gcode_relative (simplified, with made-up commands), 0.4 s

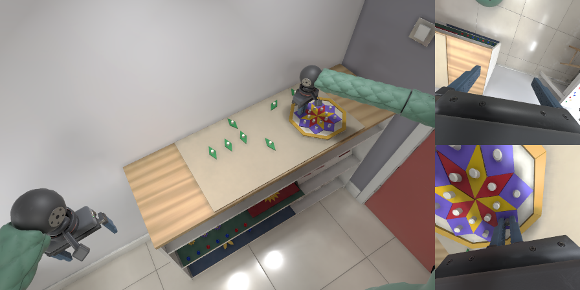R 787 -543 39, 0 0 -100, -1 100 0, 11. L 626 395 324, 0 0 -100, 0 100 0, 110. Base. Camera 264 186 990, 51 -26 -82, -55 -83 -8

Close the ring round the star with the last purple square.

T1 G91 G1 X0.0 Y0.0 Z0.0 A0.0 B0.0 C0.0 S22.9
